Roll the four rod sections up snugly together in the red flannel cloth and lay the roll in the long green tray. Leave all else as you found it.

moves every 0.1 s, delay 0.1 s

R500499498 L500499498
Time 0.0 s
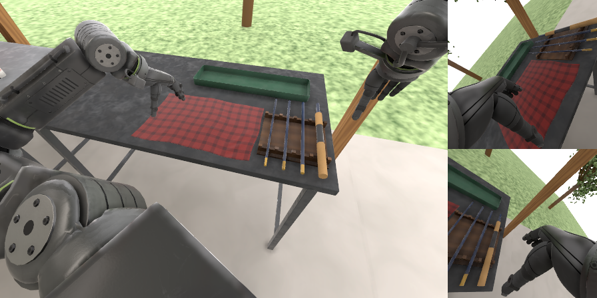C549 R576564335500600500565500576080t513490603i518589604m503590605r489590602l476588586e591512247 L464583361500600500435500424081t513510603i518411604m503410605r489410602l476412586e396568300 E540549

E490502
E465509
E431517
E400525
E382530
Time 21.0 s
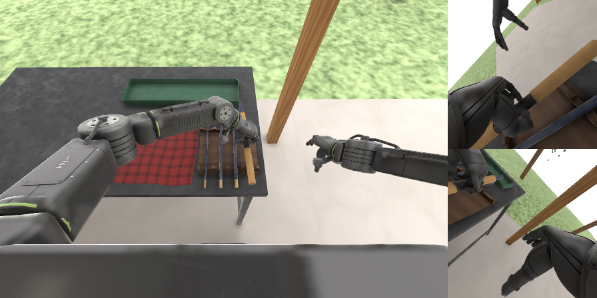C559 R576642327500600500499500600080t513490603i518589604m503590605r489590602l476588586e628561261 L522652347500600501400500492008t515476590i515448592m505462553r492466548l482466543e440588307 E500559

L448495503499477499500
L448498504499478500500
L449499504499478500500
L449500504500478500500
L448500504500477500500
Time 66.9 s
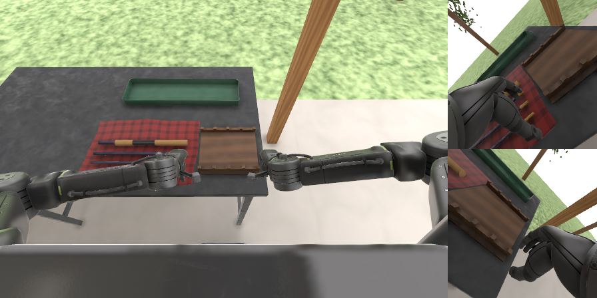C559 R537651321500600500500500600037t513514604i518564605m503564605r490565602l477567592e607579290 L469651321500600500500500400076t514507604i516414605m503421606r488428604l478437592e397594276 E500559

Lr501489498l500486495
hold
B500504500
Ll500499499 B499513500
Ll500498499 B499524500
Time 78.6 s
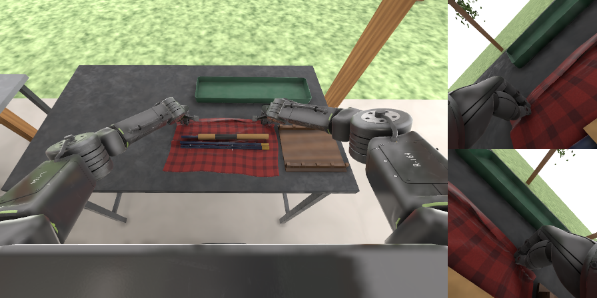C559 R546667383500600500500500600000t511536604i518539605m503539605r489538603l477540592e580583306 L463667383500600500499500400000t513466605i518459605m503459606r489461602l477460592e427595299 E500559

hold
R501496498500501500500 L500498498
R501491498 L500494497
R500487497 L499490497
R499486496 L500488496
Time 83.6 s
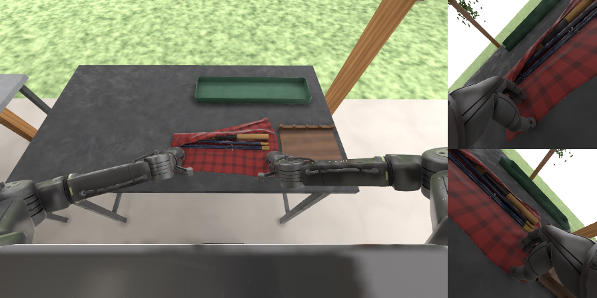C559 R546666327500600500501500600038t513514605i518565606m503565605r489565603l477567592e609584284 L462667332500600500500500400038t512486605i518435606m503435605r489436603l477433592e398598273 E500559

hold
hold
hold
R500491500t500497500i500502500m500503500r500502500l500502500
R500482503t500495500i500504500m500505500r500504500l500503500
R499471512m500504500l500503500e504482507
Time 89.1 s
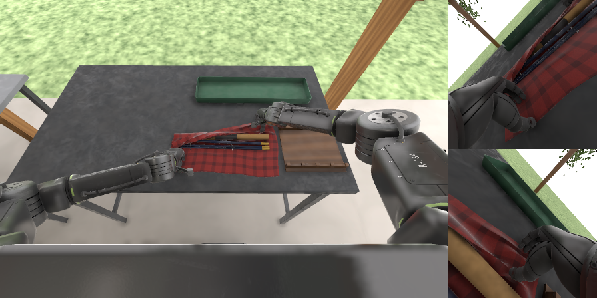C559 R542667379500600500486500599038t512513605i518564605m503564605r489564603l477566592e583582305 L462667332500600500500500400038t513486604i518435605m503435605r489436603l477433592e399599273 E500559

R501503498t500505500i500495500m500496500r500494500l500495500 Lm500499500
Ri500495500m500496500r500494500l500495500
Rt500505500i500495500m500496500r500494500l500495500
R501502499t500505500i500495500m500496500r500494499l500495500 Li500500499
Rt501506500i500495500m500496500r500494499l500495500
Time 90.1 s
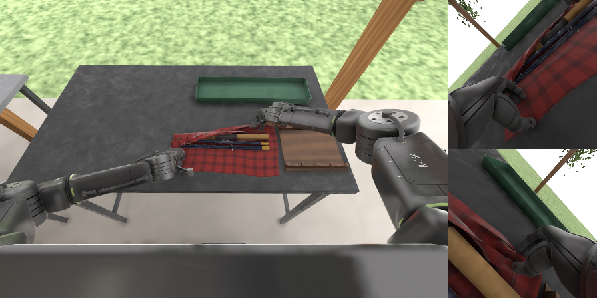C559 R542667379500600500486500599016t512523605i518551605m503552605r489547602l476550592e583582305 L462667332500600500500500400038t513486604i518435605m503435605r489436603l477433592e399599273 E500559

Rt500507499i500495500m500496500r500495500l501495500
Rt500505500i500495500m500495500r500495500l501495500
R501503499t500504500i500495500m500495500l501495500
Rt500504500i500495499m500495500l500496500 Lt500499500
Rt500506500i500495499m500495500
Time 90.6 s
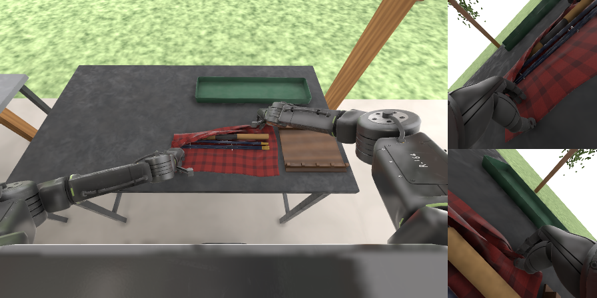C559 R542667379500600500486500599002t512530605i518543606m503545605r489539603l477543592e583582304 L462667332500600500500500400038t513486604i518436605m503436605r489436603l477433592e399599273 E500559

Rm500495500
R501503499t500501500m500495500
R501503499t501509498i499495499m500497499
Rt501514495i499493497m500496498
R501502498t502518494i499491497
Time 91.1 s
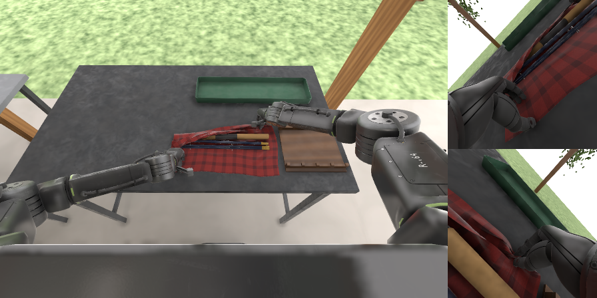C559 R542667379500600500486500599000t512530606i518542605m503541606r489538603l477540592e583582305 L462667332500600500500500400038t513486604i518436606m503436605r489436603l477433592e399599273 E500559

Lm500499500
Rm501496498
Rt502518494
Rm501495498
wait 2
R501494497 Lt500501500
R501486495
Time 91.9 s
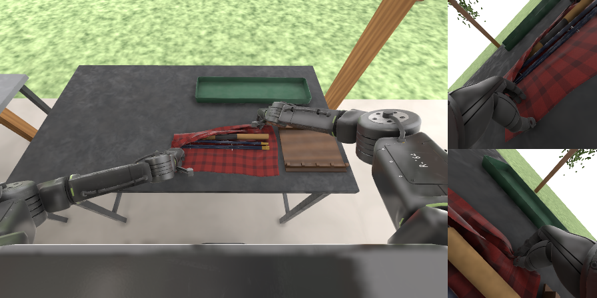C559 R542667379500600500486500599000t512530606i519541605m503541606r489538603l477540592e583582305 L462667332500600500500500400038t513486604i518436605m503435605r489436603l477433592e399599273 E500559

R502480492
R503479488500502500500
R505481481500503500500 Li500499500
R507483477500505500500
R508487474500506500500
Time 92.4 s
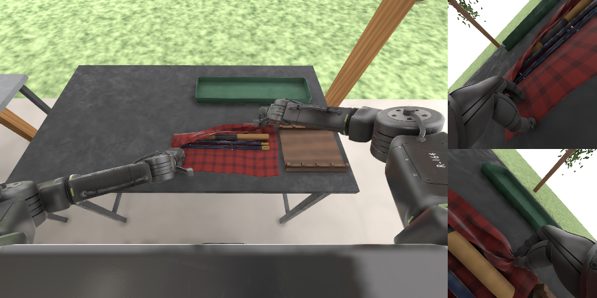C559 R543660375500600500488500599000t512530606i519541605m503541606r489538603l477540592e590579303 L462667332500600500500500400038t512486604i518436605m503435605r489436603l477433592e399599273 E500559

R508491473500506500500 Lt500499500
R508497472500506500500e517497490
R508501473500505500500e515498490
R507506473499504500500e512502490
R506509475499503500500
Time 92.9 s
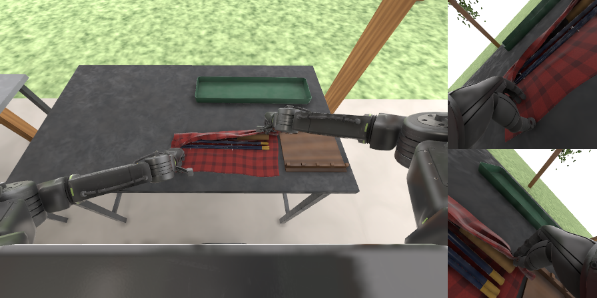C559 R546657363500600501497499600000t512530606i519541605m503541606r489538603l477540592e599577298 L462667332500600500500500400038t512486604i518435605m503435605r489436603l477433592e398599273 E500559

R505511477
R504511481
R502510486
R501508490
R500505494
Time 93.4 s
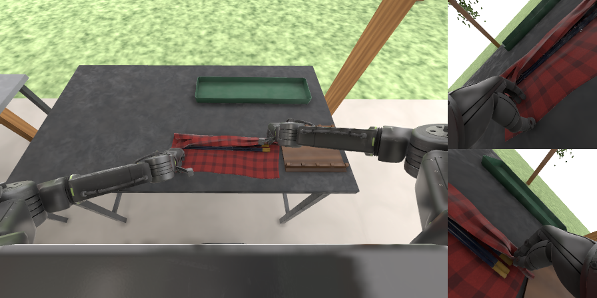C559 R548661355500600500500500600000t512530606i519541605m503541606r489538603l477540592e603580293 L462667332500600500500500400038t512486604i518435605m503435605r489436603l477433592e398599273 E500559

Lm499500500
hold
Lt501500501
hold
Lm501500501
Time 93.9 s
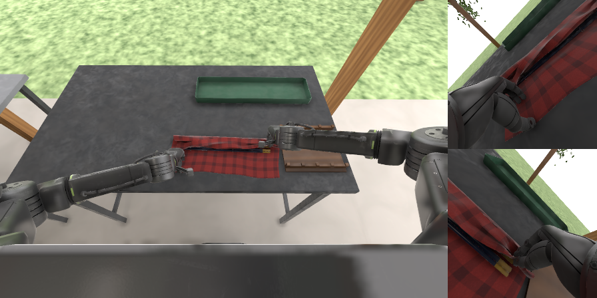C559 R548662353500600500500500600000t512530606i519541605m503541606r489538603l477540592e603581293 L462667332500600500500500400038t512486605i518435605m503435605r489436603l477433592e399599273 E500559

Rt502517495m501496498 Lt501500500m501500500
Rt501510496i499499499m500502498r500505500l499504500
Rt500500498i500508501m500509499r500510500l498513501
Rt500496499i499511501m500510499r500512500l500513500
Rt501495499i499513500m500511500r501507500
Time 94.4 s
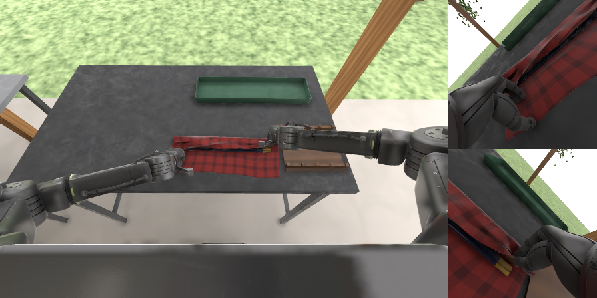C559 R548662353500600500500500600000t512531605i518543606m503545605r489545602l475548592e603581293 L462667332500600500500500400038t513486605i518435605m503435605r489436603l477433592e399599273 E500559

Ri499512500m500509501r500506500l501505499
Ri499506499m500507501l501502500 Lt501500499
Ri500501499
Ri500499499 Li500501500
Ri500499500m500501500
Rm501500500 Lt499500500
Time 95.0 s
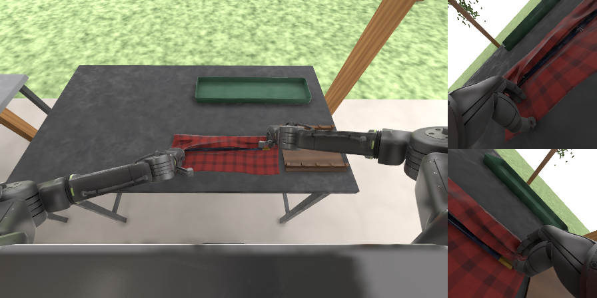C559 R548663353500600500500500600016t513526604i517554605m503556605r489553602l477555592e603581293 L462667332500600500500500400038t513486604i518435605m503435605r489436603l477433592e399599273 E500559

Ri500499500m500499500
Ri500499500
Rm500498500
hold
R499500494m500498500
R499500489t500496500i500504500m500503500r500505500l500505500
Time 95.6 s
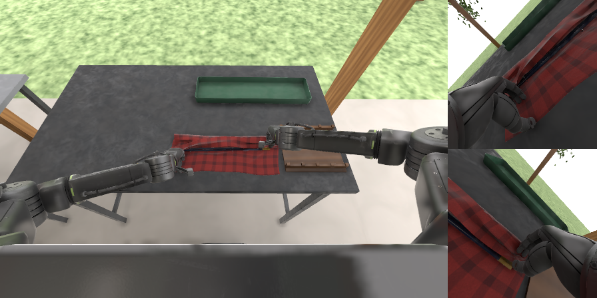C559 R548663353500600500500500600014t513526604i517553605m504554605r489553602l477555592e603581293 L462667332500600500500500400038t513486604i518436605m503435605r489436603l477433592e399599273 E500559

R498500481t500490500i500510500m500509500r500509500l500509500 Lm500500501
R499500475500501500500t500485500i500515500m500514500r500514500l500513500 L500500499
R498500469m500512500r500512500l500510500e509501491 L500497499
R497499464l500508500 L500494499t500503500i500497500m500497500r500496499l500497500
R496498463500500500500 L500493501t500504501i500495500m500495500r500495500l500496500
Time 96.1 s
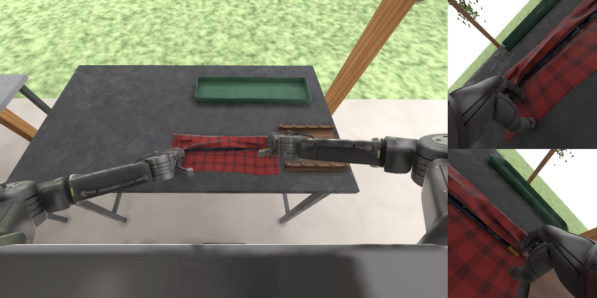C559 R547663344500600500500500600042t513512604i517567605m504567605r489567602l477568592e606582290 L462667332500600500500500400038t513486604i518436605m503435606r489435603l477433592e398599273 E500559

R496498464 L500495503i500496500r500496500
R497500467 Lm500498500
R497502472
R498507478 L500501500
R498511485 L500504499
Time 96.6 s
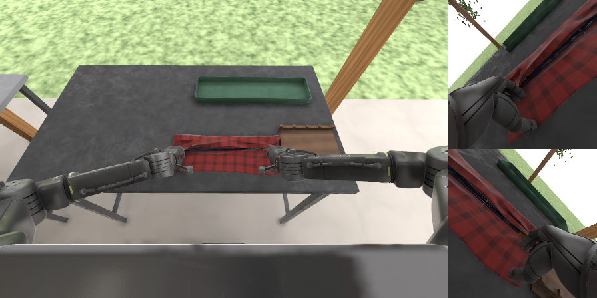C559 R546663330500600500500500600045t513510604i517568605m504568605r489569602l477571592e610583284 L462665333500600500500500400046t512490605i518432605m503431606r489431602l477429592e398598274 E500559

R499513491e497505501 L500505499
R499511496 L500505499e502500503
R500507498
hold
hold
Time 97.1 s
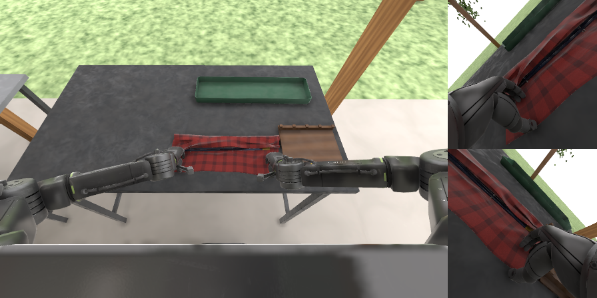C559 R546667327500600500500500600045t513510604i517568605m504568605r489569602l477571592e609585284 L462667333500600500500500400046t512490605i518432605m503431605r489431602l477429592e399598274 E500559

hold
R500497500
R500494502i500501500
R500494506
R500496509
R500502507
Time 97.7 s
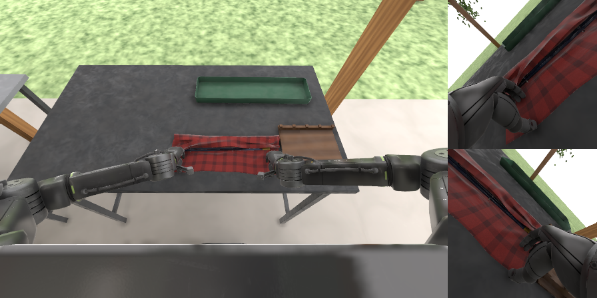C559 R546666328500600500500500600046t513510604i517569605m504568605r489569602l477571592e609585284 L462667333500600500500500400046t512490605i518432605m503431605r489431602l477429592e399598274 E500559

R500505504
R500505500
hold
hold
hold
R500501499 L500501499
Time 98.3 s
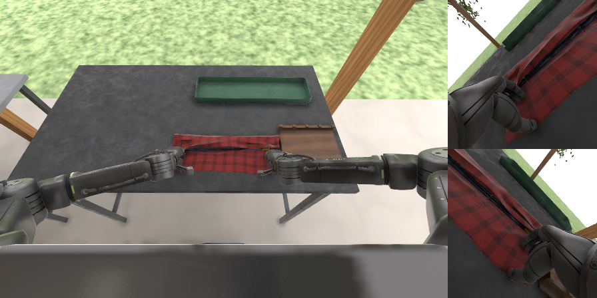C559 R546667330500600500500500600046t513510604i517569605m504568605r489569602l477571592e608585285 L462667333500600500500500400046t512490605i518432605m503431605r489431602l477429592e399598274 E500559

R500502499 L500502499
R500503499
Rt500503500i500497500m500498500r500497500l500499499 Lt500497500i500503500m500503500r500503500l500502500
Rt500506500i500495500m500496500r500495500l500497499 Lt500495500i500505500m500505500r500505500l500504500
Rr500495500l500497500 Ll500504500
Ri500495500m500496500r500495500l500495500 L500503500i500505500m500505500r500505500l500504500
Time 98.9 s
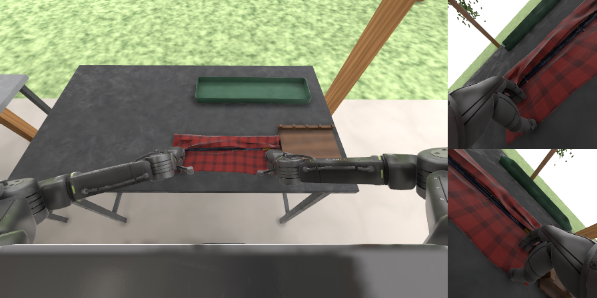C559 R546667330500600500500500600042t513512604i517567605m504566605r489565602l477569591e608585285 L462667333500600500500500400041t512488605i518435605m503434605r489434602l477432592e399598275 E500559

Rt500504500i500495500m500496500r500494500l500494500 Lt500495500i500505500m500505500r500506500l500504500
Rt500504500m500496500r500494500 L500502499i500505500m500505500r500506500l500504500
R500502499i500496500m500496500r500494500l500495500 Li500505500m500505500r500506500l500504500
Rt500504500i500496500m500496500r500494500l500495500 Lt501494499i500505500m500505500r500506500l500504500
Ri500496500m500496500r500494500l500495500 Lt501494499i500505500m500505500r500506500l500505500
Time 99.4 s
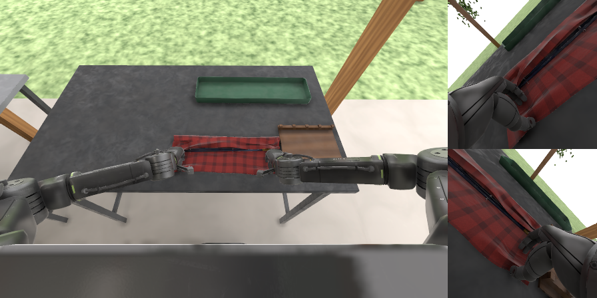C559 R546667330500600500500500600033t512516604i517562605m504561605r489557602l477561592e608585285 L462667333500600500500500400032t512485605i518441605m503441605r489443602l477438592e399598275 E500559

Rt500504500i500496500m500496500r500494500l500495500 Lt501494500i500505500m500505500r500506500l500505500
Rt500504500i500496500m500496500r500494500l500495500 Lt500496500i500505500m500505500r500506500l500505500
Rt500504500i500496500m500496500r500494500l500495500 Lt500496500i500506500m500505500r500506500l500506500
Rt500504500i500495500m500496500r500494500l500495500 Lt500495500i500506500m500505500r500506500l500506500
Rt500504500m500496500r500494500l500495500 Lt500495500i500506500m500505500r500506500l501506500
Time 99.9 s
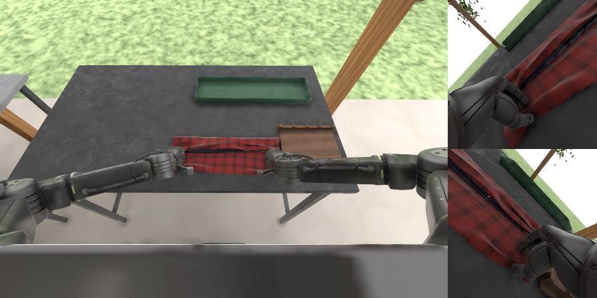C559 R546667330500600500500500600024t512520604i517558605m504555605r489548603l477553592e608585285 L462667333500600500500500400017t513478604i518448606m503448605r489452603l476446592e399598275 E500559

Rt500504500i500495500m500496500r500494499l500495500 Lt500495500i500506500m500505500r500506499l501506500
R500503499t500505500i500495500m500496500r500494499l500495500 Lt500495500i500506500m500505500r500506499l500506500
Rt500505500i500495500m500496500r500495500l500495500 Lt500495500i500506500m500505500r500505500l500506500
Rt500505500i500495500m500496500l500495500 Lt500495500i500506499m500505500l500506500
R501502499t500505500i500495500m500496500l500495500 L500503499t500495500i500506498m500505500l500506500
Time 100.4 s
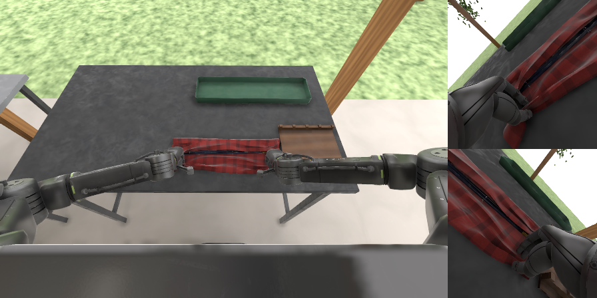C559 R546667330500600500500500600012t512525604i517552605m504549605r489539602l476546592e608585285 L462667333500600500500500400002t513471605i518457606m504456605r489460602l476455592e399598275 E500559

Rt500505500i500495500m500496501l501495500 Lt500494500m500505500
Rt500505500i500494500m500496501 Lt500497499i500502499m500501499
Rt500506500i500494500m500496500 L499502499t500492497i499505498m500502498
R500503499t500506500i500494499m500495500 Lt501487495i499508497m500503498
Rt500506500i500493498m500495500 Lt501485495i499509497
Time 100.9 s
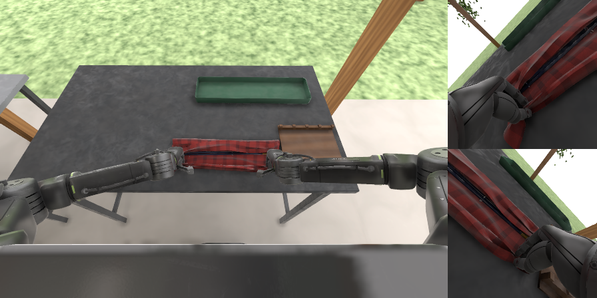C559 R546667330500600500500500600001t512530605i517545606m504543605r489538603l477540592e608585285 L462667333500600500500500400000t513470605i518458605m503459605r489461603l476460592e399598275 E500559

Rt501504499i500497499m500499500 L500502500
R501503499t501510497i500495498m500498499 Lm501504498
Rt502515495i499493497m500497498
R501502499t502517494i499492497m500496498
hold
hold
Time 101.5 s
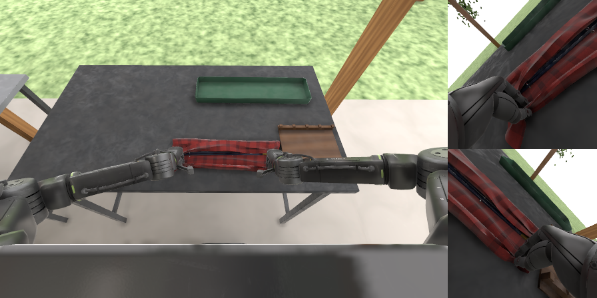C559 R546667330500600500500500600000t512532605i517541605m503542606r489538602l477540592e608585285 L462667333500600500500500400000t513470605i519458605m504459605r489461603l476460592e399598275 E500559

hold
R500494500 L500494500
R500485502 L500485502
R500477508 L500477507
R500474512 L500474511
R501475518 L500476515
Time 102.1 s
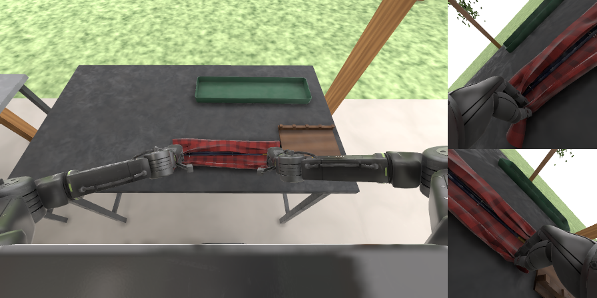C559 R546663331500600500500500600000t512533605i517541605m503541606r489538602l477540592e609583285 L462663334500600500500500400000t513469605i519458605m504459605r489461603l476460592e398597274 E500559

R500479522 L500478520
R500483526 L500480525500500501500
R500487528e493489513 L500482529
R500491532498500500500 L500486533498500500500
R500495534496500500500 L500491536496500500500
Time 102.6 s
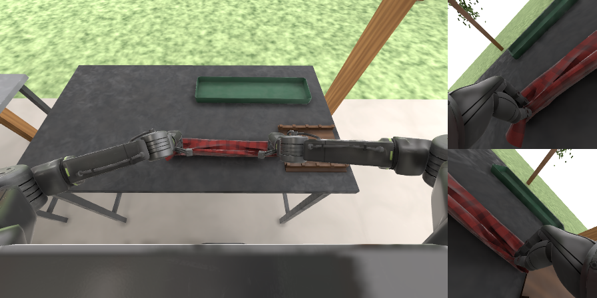C559 R546655341500600500500500600000t512533605i517541605m503541606r489538602l477540592e608579288 L462654343499600500500500400000t513469605i519458605m504459605r489461603l476460592e399594280 E500559

R500500536493500500500 L499498539493500500500e519493526
R500505536491500500500 L500505539491500500500e524495528
R501509535490500500500 L500510537490500500500e527496527
R501511532489500500500 L500514533489500500500
R500512528489500500500 L500516528489500500500
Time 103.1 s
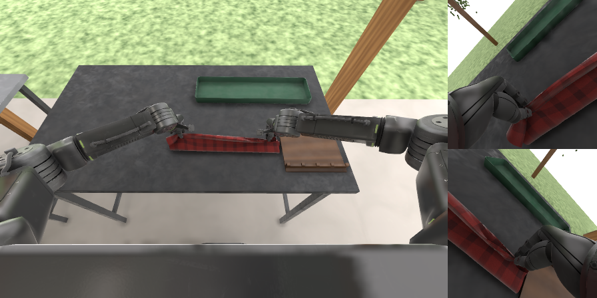C559 R546655356500599489500511599000t512533605i517541605m503541606r489538602l477540592e601576296 L462654359499599489500489401000t513469605i519458605m504459605r489461603l476460592e407591290 E500559

R500512523490500500500 L499516522490499500500
R499508514493500500500 L499511514494499500500
hold
R500500500
Rt502514495 L500499498
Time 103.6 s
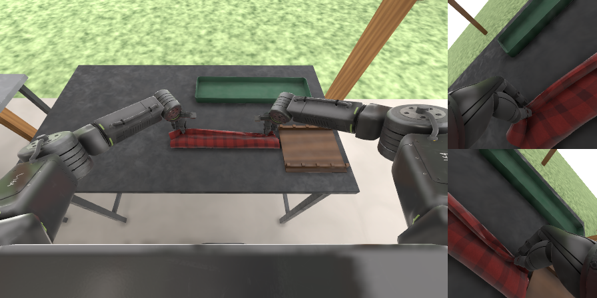C559 R546660364500597475500525597000t512533605i517541605m503541606r489538602l477540592e591577302 L462660368500597476500476403000t513469605i519458605m504459605r489461603l476460592e418591296 E500559

hold
hold
R500504504497500499500 L500504503497500500500
R500507508495500500500 L500508506494500500500
R500509510494500500500 L500511508494500500500
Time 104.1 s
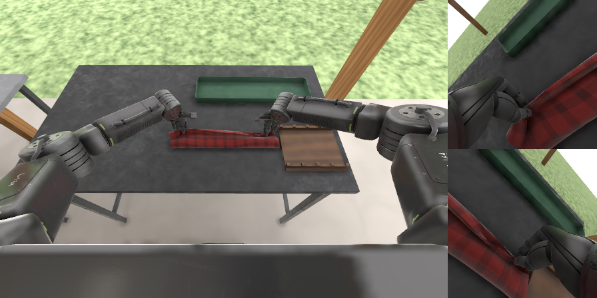C559 R546660365500597475500525597000t512533605i517541605m503541606r489538602l477540592e591577302 L462660368500597476500476403000t513469605i519458605m504459605r489461603l476460592e418591297 E500559

R500509508 L500510506495500500500
R500506505498500500500 L500507503
hold
hold
hold
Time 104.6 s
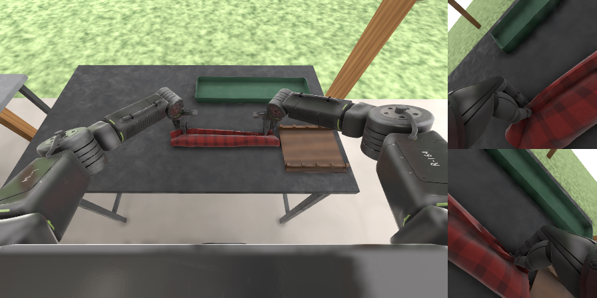C559 R546664368500595469500531595000t512533605i517541605m503541606r489538602l477540592e585579304 L462664370500595469500469405000t513469605i519458605m504459605r489461603l476460592e425592299 E500559

R500499500 L500499500
R500499502t502512496i500494498m500497498r500501500l499501500 L500499502t500487496i498507497m500502499r500499500l500498500
R500499504t501503498i501502500m500504499r500506500l499507501 L500499504t500496498i499496500m499496499r500493500l500493500
R500499505t501494500i500510501m500511500r500512500l499512500 L500499505t500504499i499490500m499489500r500487500l500487500
R500499506t501492500i500513500m501511500r500513500l500514500 L500499507t500507500i499487501m500489500r499486500l500488500
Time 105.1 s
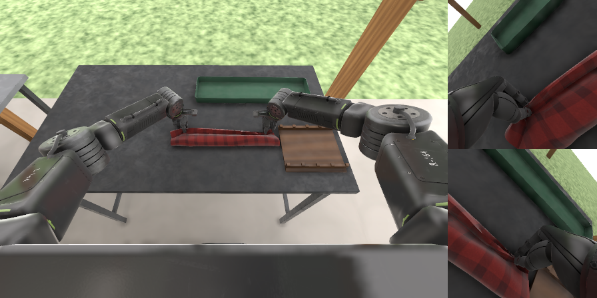C559 R546663369500595469500531595000t512533605i518542605m503542605r489540602l476542592e584580304 L462664371500595469500469405000t513468605i518457606m504458605r489460602l476458592e425592300 E500559

R500499507t500498500i500506499m500502500r500504500l501503499 L500498508t499503501i500496500m500496501r500496500l500495500
R500498509t500497500i500507499m500503500r500505500l501504500 L500497511t500505500i500496499m500495500r501495500l501494500
R500496510t500493500i500508500m500507500r500508500l500507500 L500494513t500508500i500493499m500492500r501491500l500493500
R500492511501500500500t500487500i500514500m500513500r501511500l500511500 L500488512502500500500t500514500i500486500m500487500r501486500l500488500
R500488511503500500500t500483500i500516500m500514500r501514500l500513500 L500482509504500500500t500517500i500483500m500483500r500484500l499484500
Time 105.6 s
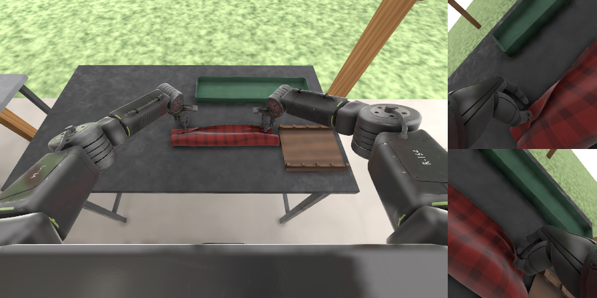C559 R546663373500595469500531595013t513527604i517553606m503552605r489553602l477554592e581580306 L462663376500595469500469405017t513475604i518446605m503446605r490446602l477445592e430591302 E500559

R500482507505500500500t500482500i500518500m500515500r500516500l500517500e503489503 L501475503506500500500t500518500i500482500m500482500r500482500l500484499
R499477501506500500500t500481500i500518500m500517500r500520500l500518498 L504472496506500500500t500519500i500482500m500482500r500482500l500484497
R497475493507500500500t500481500i500518500m500520500r500518499l500516496 L511476486507500500500t500516500i500483500m500483500r500482499l501486496
R493476486507500500500t500486499i500510500m500516500r500515499l500510496 L520484478507500500500t500512499r500489499e482499493
R488485478508500500500i500506499l500507497 L528494473508500500500l501495498e488504493
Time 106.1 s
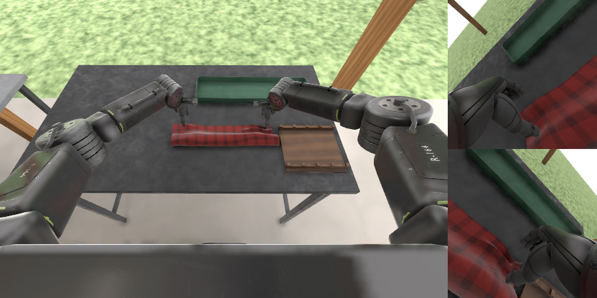C559 R546656376500597475500525597066t513500605i518580606m503578606r490578603l476579590e584576306 L464654377500597476500476403071t513502605i518418606m503419606r490419603l476421590e425588302 E500559

R484494473508500500500 L532500472508500500500l500497498
R481502470508500500500 L533504471508501500500r500499500
R480505470508500500500i500501500 L532504472508501500500
R481505472508500500500 L530504474507500499500
R484505475507500500500 L527504476506500499500
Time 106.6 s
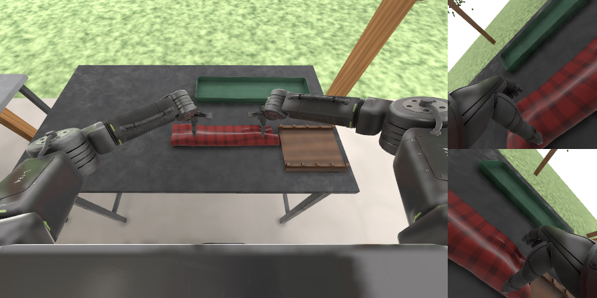C559 R539653366500599488500512599080t513492604i518586605m503587605r490587602l477585588e591574303 L476653367499599489500489401081t513508604i518413605m503414605r490413602l477417588e421592298 E500559

R487504479506500500500 L523503480505500500500
R489504483505500500500e499505499 L518502483504500500500
R493502489 L511501490503500500500
hold
hold
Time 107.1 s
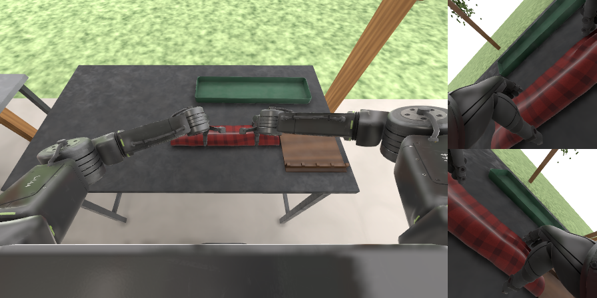C559 R533655358501600497500503600080t513492604i518586605m503587605r490587602l477585588e592577301 L486655359499600496500496400081t513508604i518413605m503414605r490413602l477417588e423596296 E500559

R499499499
hold
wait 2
R500507501 L500506500
R500514503500500501500 L500514500
R500520503 L500520500500501500500
